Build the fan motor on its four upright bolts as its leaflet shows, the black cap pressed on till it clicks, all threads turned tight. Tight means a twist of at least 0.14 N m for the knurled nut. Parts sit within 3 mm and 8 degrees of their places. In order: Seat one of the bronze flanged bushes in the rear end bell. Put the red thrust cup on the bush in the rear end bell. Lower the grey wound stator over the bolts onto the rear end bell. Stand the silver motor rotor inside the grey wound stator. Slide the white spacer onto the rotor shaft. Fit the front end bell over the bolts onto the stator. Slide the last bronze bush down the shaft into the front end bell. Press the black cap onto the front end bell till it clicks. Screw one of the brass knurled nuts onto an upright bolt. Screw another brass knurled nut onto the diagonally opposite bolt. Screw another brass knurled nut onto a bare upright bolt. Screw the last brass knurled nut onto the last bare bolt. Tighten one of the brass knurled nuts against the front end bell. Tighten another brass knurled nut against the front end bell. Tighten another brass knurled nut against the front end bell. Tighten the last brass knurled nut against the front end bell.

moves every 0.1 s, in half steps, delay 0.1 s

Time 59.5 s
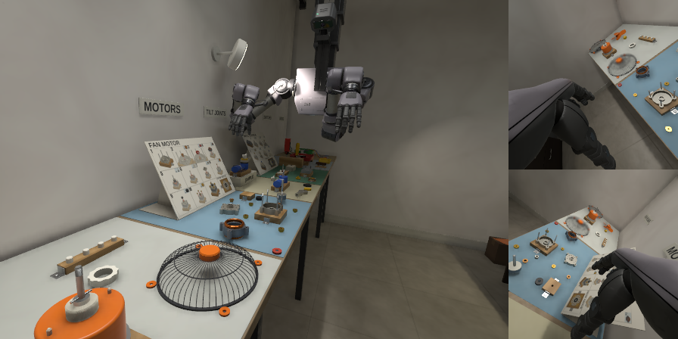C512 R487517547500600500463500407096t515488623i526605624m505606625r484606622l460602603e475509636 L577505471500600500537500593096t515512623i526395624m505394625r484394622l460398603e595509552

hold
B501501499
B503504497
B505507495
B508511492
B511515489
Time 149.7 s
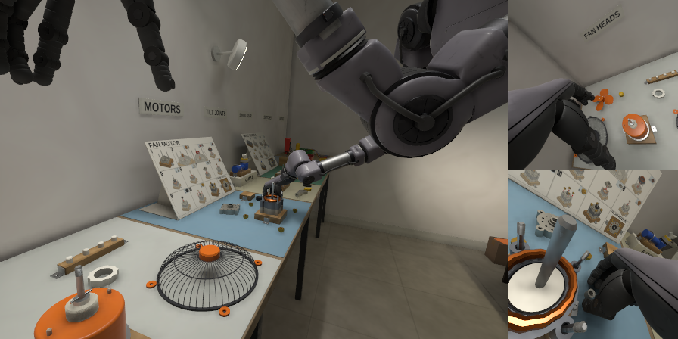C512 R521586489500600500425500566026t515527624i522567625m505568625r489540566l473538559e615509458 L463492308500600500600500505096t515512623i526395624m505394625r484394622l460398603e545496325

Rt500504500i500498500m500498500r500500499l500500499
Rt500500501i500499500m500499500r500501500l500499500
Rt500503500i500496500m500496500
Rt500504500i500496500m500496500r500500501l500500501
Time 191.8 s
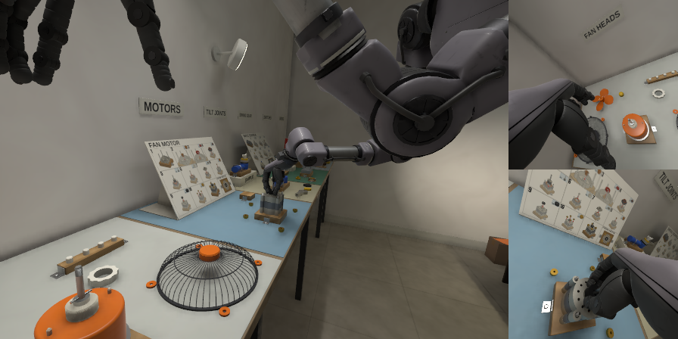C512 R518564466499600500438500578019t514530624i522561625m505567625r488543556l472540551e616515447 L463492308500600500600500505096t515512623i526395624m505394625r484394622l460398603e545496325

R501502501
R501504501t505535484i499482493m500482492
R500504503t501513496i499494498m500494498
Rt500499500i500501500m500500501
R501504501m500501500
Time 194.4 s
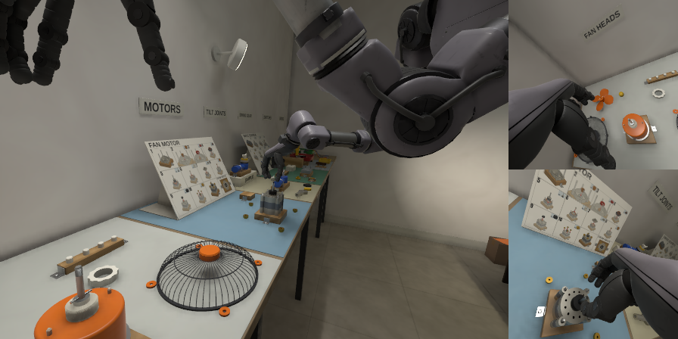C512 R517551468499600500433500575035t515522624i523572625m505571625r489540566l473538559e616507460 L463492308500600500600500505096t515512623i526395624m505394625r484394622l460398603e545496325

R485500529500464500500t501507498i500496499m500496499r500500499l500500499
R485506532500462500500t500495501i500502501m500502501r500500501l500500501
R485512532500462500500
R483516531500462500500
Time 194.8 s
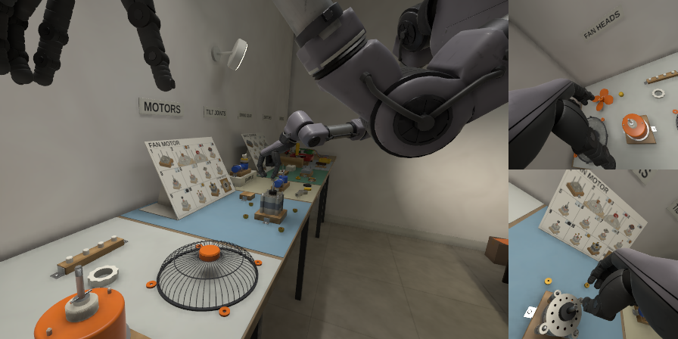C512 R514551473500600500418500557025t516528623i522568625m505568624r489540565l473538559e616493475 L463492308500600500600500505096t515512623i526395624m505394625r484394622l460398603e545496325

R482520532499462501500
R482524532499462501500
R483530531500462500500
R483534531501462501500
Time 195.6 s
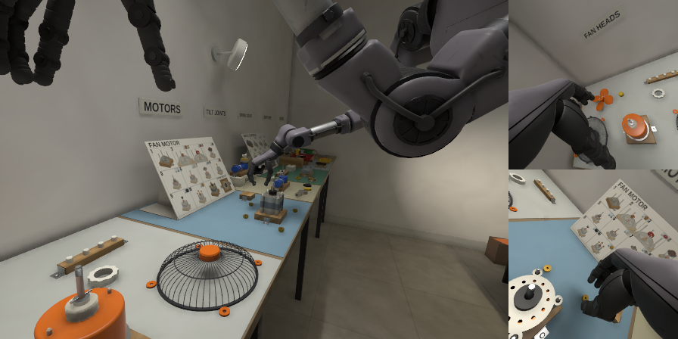C512 R507563488500600500400500500032t515523624i523571626m505570625r489540566l473538560e607487481 L463492308500600500600500505096t515512623i526395624m505394625r484394622l460398603e545496325

R482538532503462500500
R483538531500462500500
R483534531500462500500
R483532528500464500500
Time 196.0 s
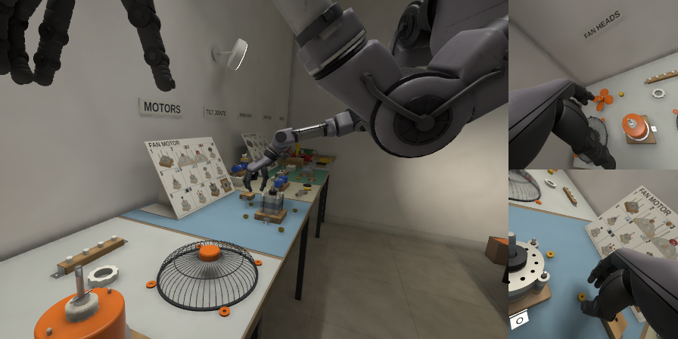C512 R503572495500600500404500473032t515523624i523571626m505570625r489540566l473538560e596493477 L463492308500600500600500505096t515512623i526395624m505394625r484394622l460398603e545496325

R487526521501472501500
R494518513503482500500
R499510507501490499500
hold
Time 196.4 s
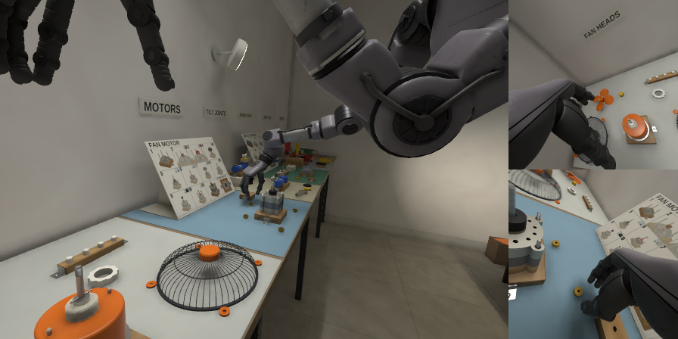C512 R500577500499600500411499454032t515523624i523571626m505570625r489540566l473538560e582496472 L463492308500600500600500505096t515512623i526395624m505394625r484394622l460398603e545496325

hold
hold
R499512489
R497524476
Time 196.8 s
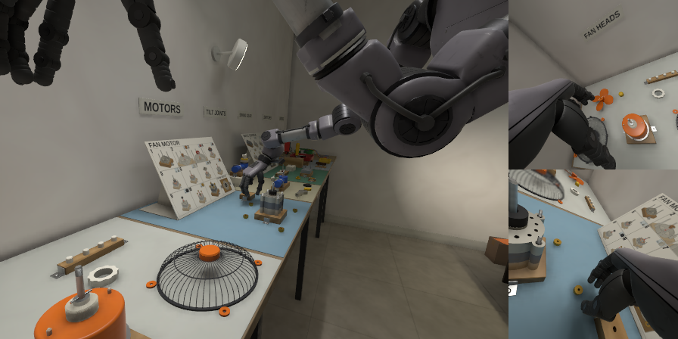C512 R500578500500600500412500452032t515523624i523571626m505570625r489540566l473538560e580496472 L463492308500600500600500505096t515512623i526395624m505394625r484394622l460398603e545496325

R497532476
R498532487t500502500i500497500m500499500
R498528496i500498500
R499526499t500507499i500496499m500497499r500500499l500500499
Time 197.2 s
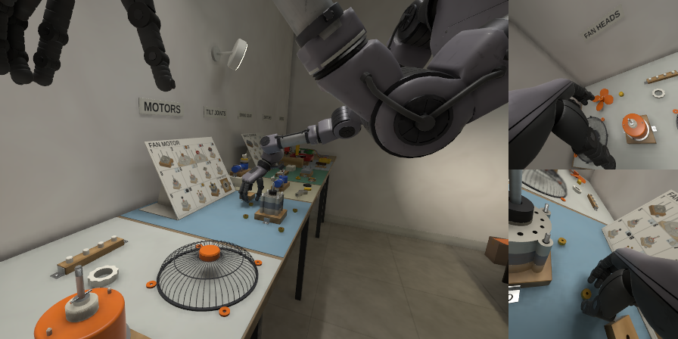C512 R500584496500600500412500452032t515523624i523570626m505570625r489540566l473538560e578499468 L463492308500600500600500505096t515512623i526395624m505394625r484394622l460398603e545496325

R499516499t500502500i500498500m500498500r500500501
Rt500503499i500497499r500501500
Rt500499500i500500501r500500501
R501500501t500501500i500499500
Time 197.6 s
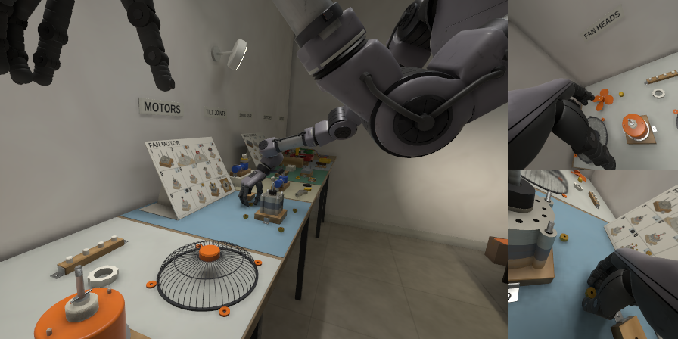C512 R499587496500600500412500452024t515528624i522566625m505568625r489540566l473538559e575500466 L463492308500600500600500505096t515512623i526395624m505394625r484394622l460398603e545496325

Rt500505499i500497499m500497499r500500498l500500499
Rt500501501i500497500m500497500r500500499l500500501
Rt499502501i500496500m500496500l500500501
Rt499501501m500496501r500500501
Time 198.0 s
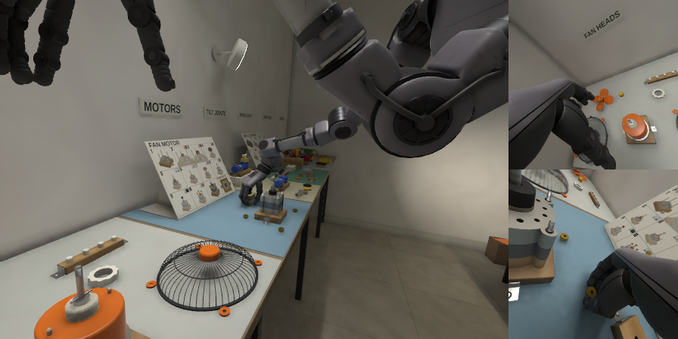C512 R500587496500600500412500452019t515530624i522564625m505565625r489540565l473538559e575500466 L463492308500600500600500505096t515512623i526395624m505394625r484394622l460398603e545496325

Rt500504500i500495500m500496500
Rt500505500i500495500m500495500
Rt500501500i500499500m500495500
Rt500503499i500498499m500499499
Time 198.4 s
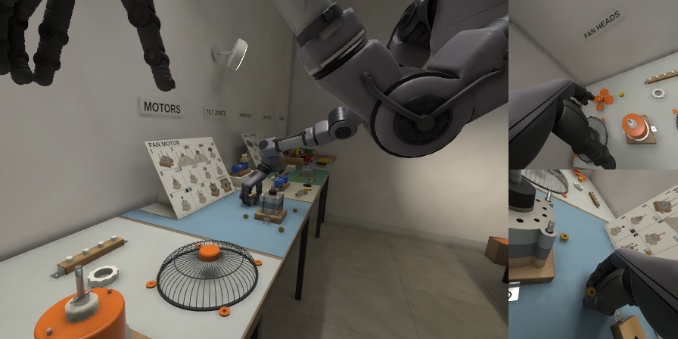C512 R500587496500600500412500452014t515531625i522560626m505561626r489540566l473538560e575500466 L463492308500600500600500505096t515512623i526395624m505394625r484394622l460398603e545496325

Rt501509497i500496498m500498498r500500499l500500499
Rt501513496i500495498m500497498r500500497l500500497
Rt501511497
Rm500496498r500500497
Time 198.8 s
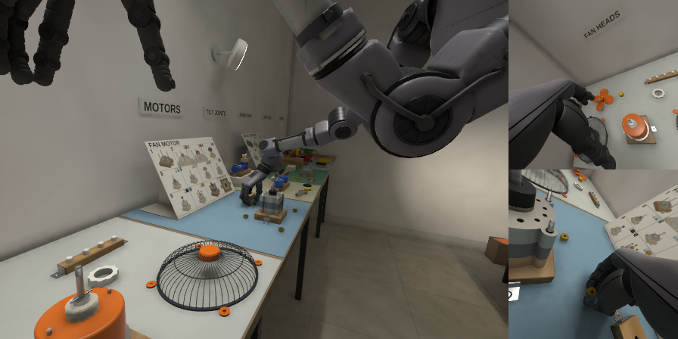C512 R500587496500600500412500452012t515533624i522560625m505561625r489540564l473538558e575500466 L463492308500600500600500505096t515512623i526395624m505394625r484394622l460398603e545496325

Ri500494499m500495498r500500497l500500498
Rl500500498
Rt501510497r500500497l500500498
Rl500500498
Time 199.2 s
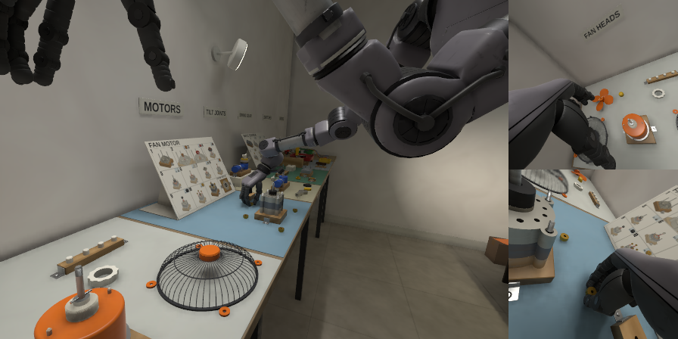C512 R500587496500600500412500452012t515533624i522560626m505561625r489540561l473538555e575500466 L463492308500600500600500505096t515512623i526395624m505394625r484394622l460398603e545496325

R500496500t501511497m500495498r500501497l500501498
R501482499i499494498l500501498
R504466498500496500500
R513454488500486500500i499493498m500494498r500501498l500501498
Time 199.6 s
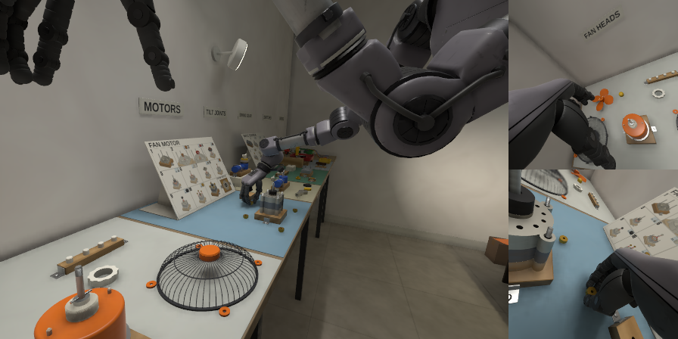C512 R500585496500600500412500452012t515533624i522560626m505561625r488541557l473539553e577500467 L463492308500600500600500505096t515512623i526395624m505394625r484394622l460398603e545496325

R521446473500476500500t501512497
R529442464500470500500t502513496i499493497r500501499
R532442461499466499500m500494497r500501500l500501499
R530444463499466499500t502514495r500501500
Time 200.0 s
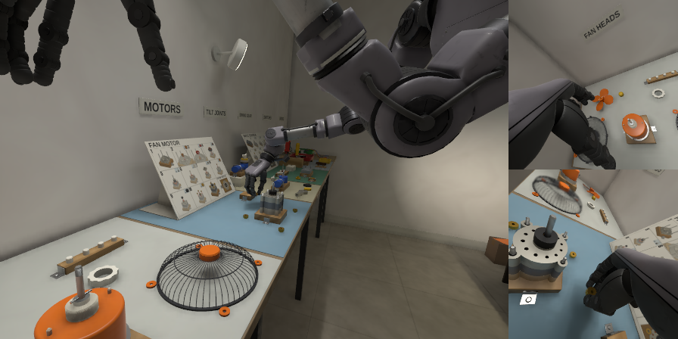C512 R505573490500600501423501437012t515533624i522559625m505560625r488542556l472539551e589495475 L463492308500600500600500505096t515512623i526395624m505394625r484394622l460398603e545496325

R530446463499466499500
R532454464497466500500
R529462467497468500500
R521474476499476499500
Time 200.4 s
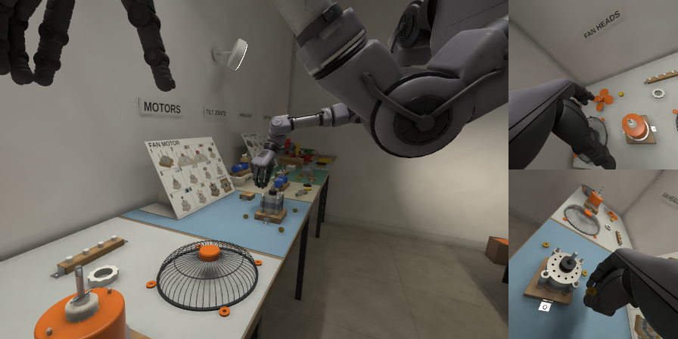C512 R511563483500600501439501421012t515534624i522560625m505560625r488543556l472540551e595485483 L463492308500600500600500505096t515512623i526395624m505394625r484394622l460398603e545496325

R515484484499484499500
R507494493
Rt501513496i499492498
hold
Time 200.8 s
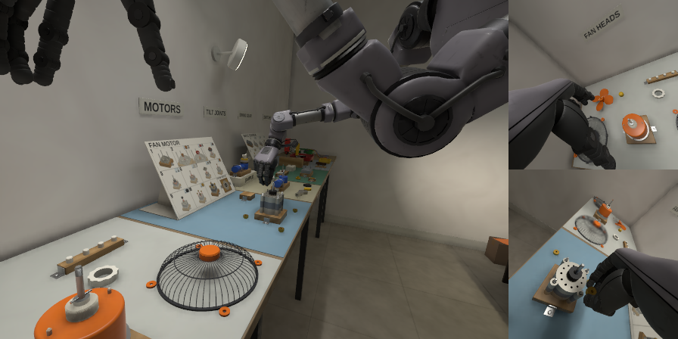C512 R514559479500600500449500414012t515534624i522560625m505560625r488543556l472540551e597481485 L463492308500600500600500505096t515512623i526395624m505394625r484394622l460398603e545496325

hold
R504506493
R508510488
R508512491
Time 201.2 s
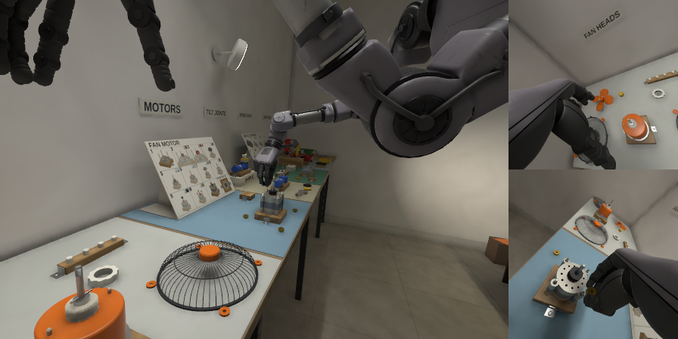C512 R514560478500600500449500414012t515533624i522560626m505560625r488543556l472540551e597481485 L463492308500600500600500505096t515512623i526395624m505394625r484394622l460398603e545496325

R504512496
R501512499
R500510500
R499510501
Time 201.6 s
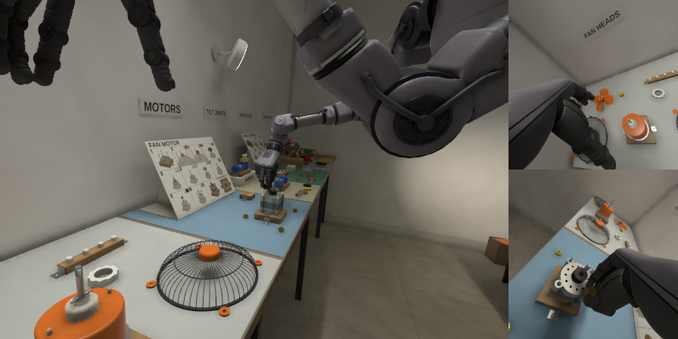C512 R515563477500600500449500414012t515533624i522560626m505560625r488543556l472540551e598483484 L463492308500600500600500505096t515512623i526395624m505394625r484394622l460398603e545496325

R500510500
R500508500
R500504500501500501500
R500500500
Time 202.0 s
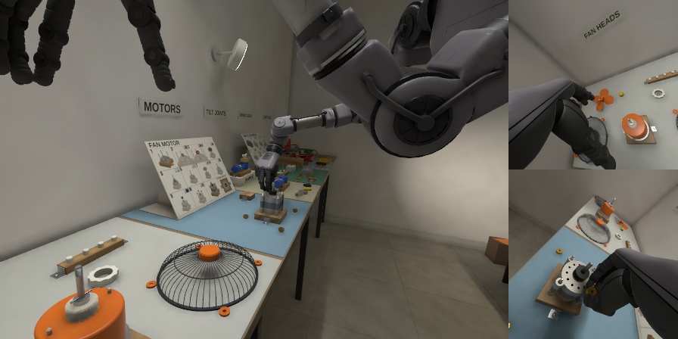C512 R515564477500600500449500414012t515533624i522559626m505560625r488543556l472540551e597485483 L463492308500600500600500505096t515512623i526395624m505394625r484394622l460398603e545496325

hold
R500500500500506500500
R499502501500536500500t500514496
R500502503500570500500
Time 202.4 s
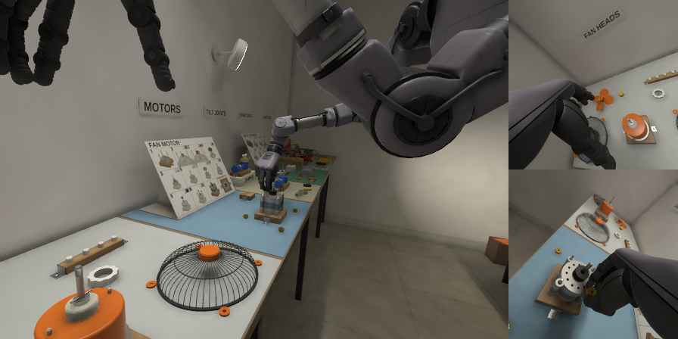C512 R515564477500600500445500417012t515533624i522559626m505560625r488543556l472540551e598485483 L463492308500600500600500505096t515512623i526395624m505394625r484394622l460398603e545496325

R501502501500580500500
R500502500500578500500i499491497
R500502500501570501500
R500502500500570503500
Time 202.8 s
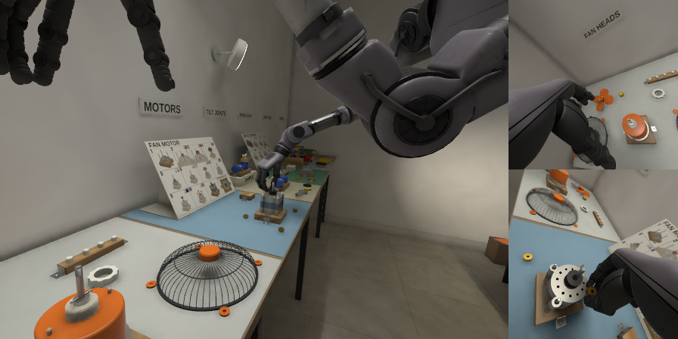C512 R515564477501600500409501459012t514534624i522560626m505561625r488543556l472540551e607478486 L463492308500600500600500505096t515512623i526395624m505394625r484394622l460398603e545496325

R499500501500574503500
R499500501501578501500
R499502501501586501500
R499502501501598501500
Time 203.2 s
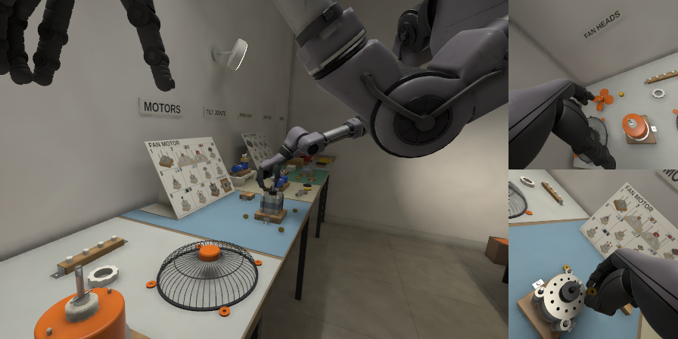C512 R515564476500600500400500507012t514534624i522559625m505561625r488543556l472540551e616488479 L463492308500600500600500505096t515512623i526395624m505394625r484394622l460398603e545496325

R497500503500606500500
R499500504500610500500
R499502504501612499500
R500502503501614499500t503514495i499492497m500494498
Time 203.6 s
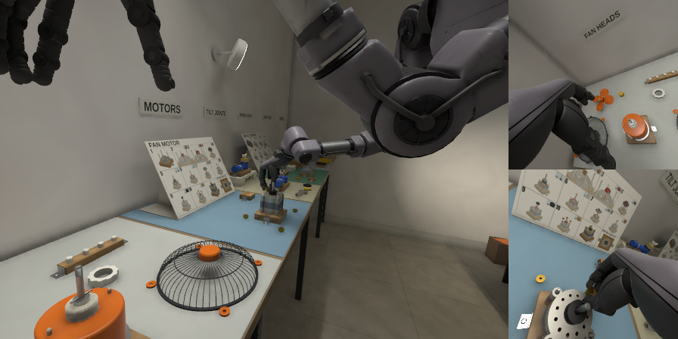C512 R514564477499600499442500581012t514533624i522559625m505560625r488543556l472540551e614508459 L463492308500600500600500505096t515512623i526395624m505394625r484394622l460398603e545496325

R500500503501610499500t502508498i500496499m500497499
R500500503501612499500t500501500i500500501m500499500
R501500501500590497500t499500500i500501500m500501500
R501500501500544497500t499500500i500501500m500501500
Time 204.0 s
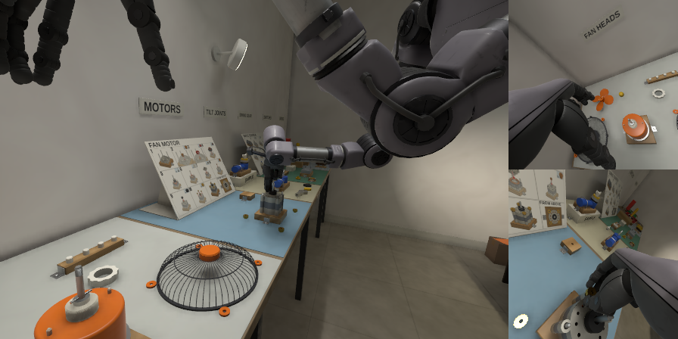C512 R514564477499600500519500598014t514532625i522560626m505561625r488543556l472540551e594520441 L463492308500600500600500505096t515512623i526395624m505394625r484394622l460398603e545496325

R503502500501492499500t500499499i500501499m500501499
R503502500501436499500t501499500i500501500
R503502500501402499500t501497500i500503500m500503500
R501500501500390500500i500503500
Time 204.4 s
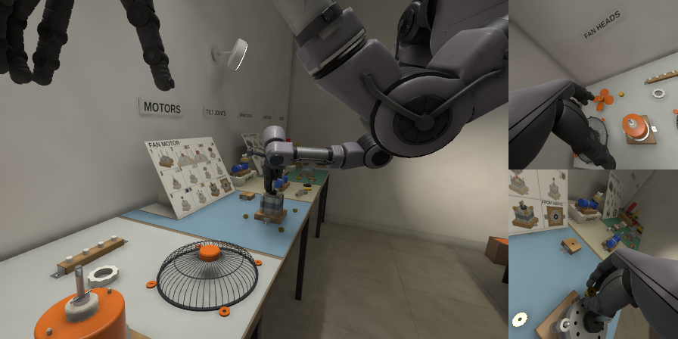C512 R515564477500600500501500600017t514530624i522562626m505562624r488543556l472540551e594520441 L463492308500600500600500505096t515512623i526395624m505394625r484394622l460398603e545496325

R500500500499384501500t500498500m500501500
R503500500499384501500i500501500m500499500
R505500497500386500500t497498500
R505500497500386500500t497498500
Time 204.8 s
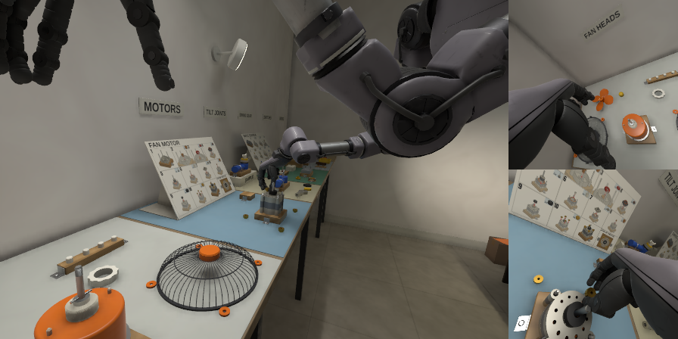C512 R514565477500600501434500575020t516529624i522564626m505564625r488543556l472540551e613510458 L463492308500600500600500505096t515512623i526395624m505394625r484394622l460398603e545496325

R501498499499392501500t499500500i500501500r500499503l500499503
R500496500496406502500t501501500m500501500r500498506l500499504
R500498500497418500500r500497507l500499504
R500500500499424501500r500498506l500499505
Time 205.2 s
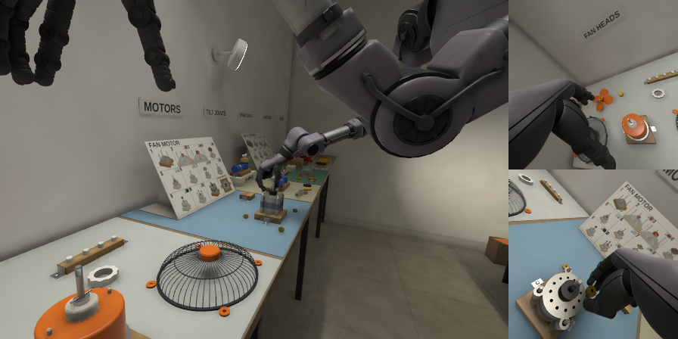C512 R515565477500600501400500500021t514528624i522565626m505564625r488541560l472539554e616489478 L463492308500600500600500505096t515512623i526395624m505394625r484394622l460398603e545496325

R500500500499428501500i500499500r500499504
R500498503500432500500t501500500l500499504
R500496500499430499500t501503500i500498500m500499501r500500502
R501498499499420499500t501505500m500496500
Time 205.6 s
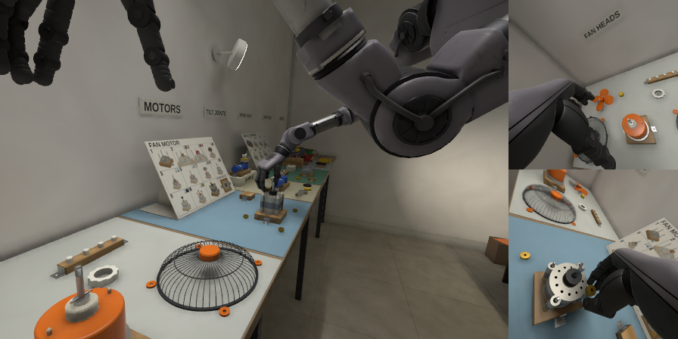C512 R515565477500600501411500455022t514529624i522566626m505564625r489540565l473538558e608479486 L463492308500600500600500505096t515512623i526395624m505394625r484394622l460398603e545496325

R499498499499412499500t500505500
R499496499497436500500t500502499i500497499m500499499
Rt500506498i500494499m500498499r500501498l500500498
R503500500500520500500t501512496i499493498m500497498r500500497
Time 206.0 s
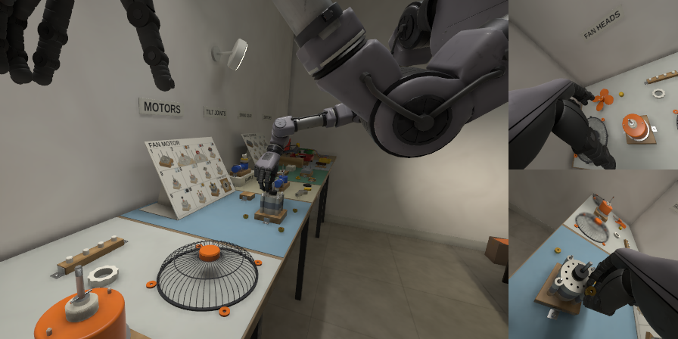C512 R515564477499600500449500414015t515532624i522562625m505562625r489540566l473538559e598485483 L463492308500600500600500505096t515512623i526395624m505394625r484394622l460398603e545496325

R500502500501564499500m500496498r500500497l500500497
R500500500501582499500t502512497i499493498m500495498r500500497
R500500500500578500500t502512496i499492497m500494498r500500497l500500498
R499500499499572501500r500500497l500500498
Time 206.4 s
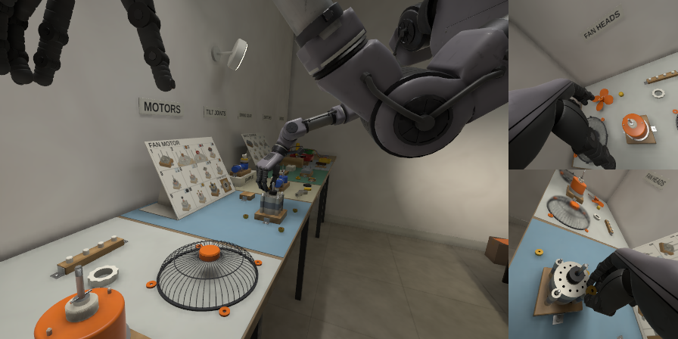C512 R515565477501600501417501444012t515534624i522562625m505561624r489540562l473538556e604479486 L463492308500600500600500505096t515512623i526395624m505394625r484394622l460398603e545496325

R499500499500568503500r500500497l500500498
R499498499500572503500r500501497l500501498
R499498499500578503500
R499500499501582501500r500501498l500501498
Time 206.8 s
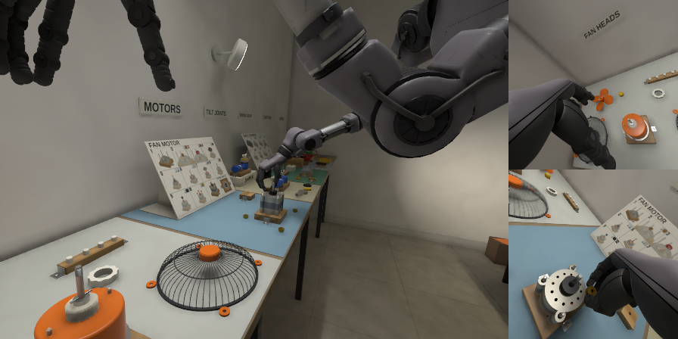C512 R515565477500600500400500494012t514534624i522561625m505561624r488541558l473538554e614484482 L463492308500600500600500505096t515512623i526395624m505394625r484394622l460398603e545496325

R497500500501594501500
R497500500501606501500
R497498500500610500500t503513496r500501499l500501499
R497498503500612500500
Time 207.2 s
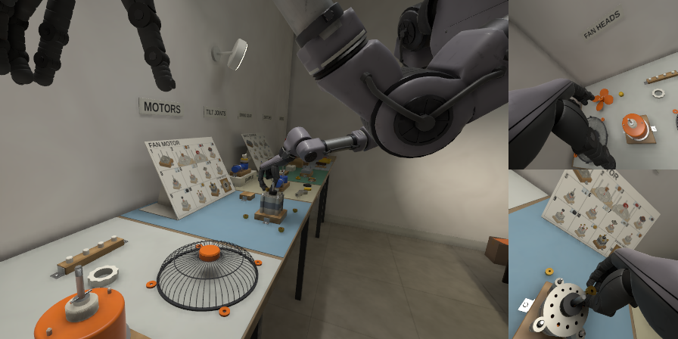C512 R515565477500600500422500562012t514534624i522561625m505560624r488541557l472539552e617502466 L463492308500600500600500505096t515512623i526395624m505394625r484394622l460398603e545496325

R497498503501612499500
R497498503501610499500t501509498i500495499m500497499
R497500503501614499500t500503499i500499500m500499500
R499498501501602499500t499500500i500501500m500501500
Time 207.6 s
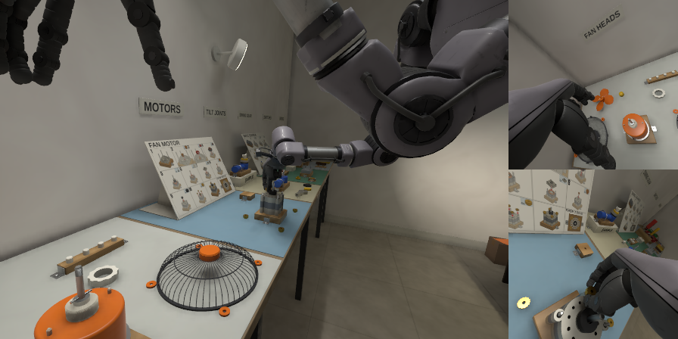C512 R515565477499600499493500600013t515533624i522560625m505560624r488542556l472540551e602518445 L463492308500600500600500505096t515512623i526395624m505394625r484394622l460398603e545496325

R499498501500562497500m500502500
R499500501500522497500t501500500i500502500
R501500501m500501500
Rt501500499m500501500
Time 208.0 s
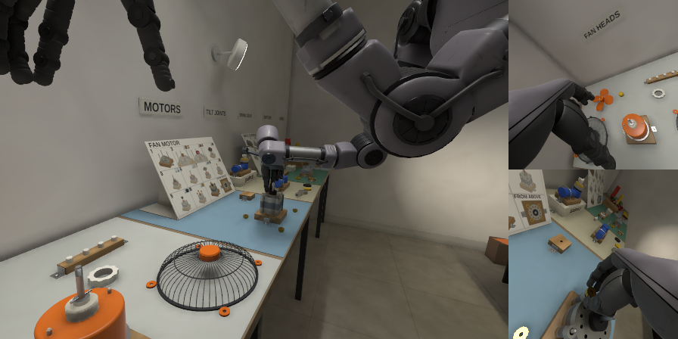C512 R514564477499600500531500595016t514531624i522562625m505562624r488542556l472540551e588520439 L463492308500600500600500505096t515512623i526395624m505394625r484394622l460398603e545496325

R500500500500488500500
R500500500500448500500
R501502501500410500500
R503502500500392500500
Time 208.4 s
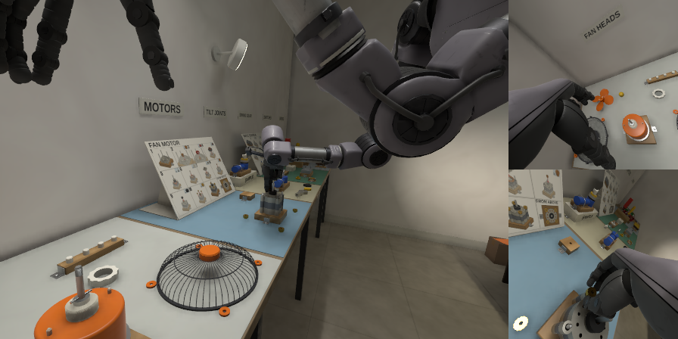C512 R514564477500600500506500600017t515531624i522563625m505563624r488542556l472540551e592520440 L463492308500600500600500505096t515512623i526395624m505394625r484394622l460398603e545496325

R503500500500386500500
R501498499500386500500
R504500498500388500500
R507502498499386501500t498501500
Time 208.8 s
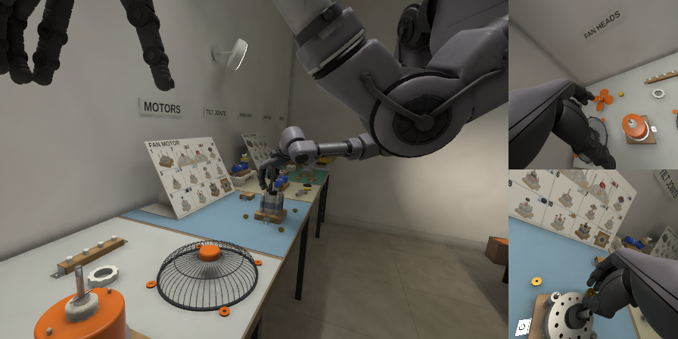C512 R514564477500600500439500579018t517530624i522563625m505563624r488542556l472540551e612511456 L463492308500600500600500505096t515512623i526395624m505394625r484394622l460398603e545496325

R504500501499390501500t498501500
R500498500499402501500t499500500r500499501l500499501
R500498500499414501500
R500500500497422500500t501499500r500499502
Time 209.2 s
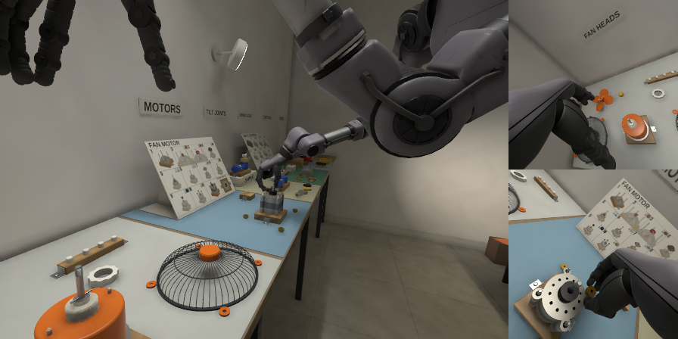C512 R515565477500600501400500504017t514531624i522563625m505563624r488542557l472539552e617491477 L463492308500600500600500505096t515512623i526395624m505394625r484394622l460398603e545496325

R501500501497428500500m500501500r500499503l500499502
R500498503499432499500
R501498501500430500500t500500501m500500501r500499508l500499507
R500498500500422500500t500503501i500501500m500497501
